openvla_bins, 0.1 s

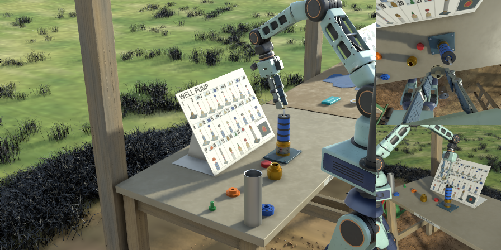R 379 -94 1913, 32 93 15, 53 -31 79, 41. Base. Camera 1656, -4 -94 -35

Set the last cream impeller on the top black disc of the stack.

133 125 136 129 127 128 59 128 128 128
